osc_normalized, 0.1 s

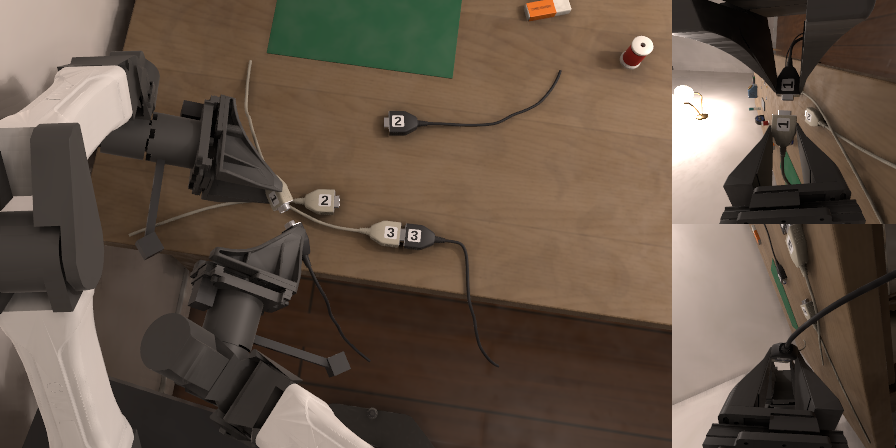R 375 213 77, 98 8 -18, -20 44 -88, 30. L 421 256 90, 20 -93 -32, -23 28 -93, 31. Camera 214 112 856, 24 7 -97, 29 -96 0

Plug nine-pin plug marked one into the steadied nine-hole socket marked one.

[0.000, 0.000, 0.000, 0.000, 0.000, 0.000, 0.47, 0.000, 0.000, 0.000, 0.000, 0.000, 0.000, 0.44]
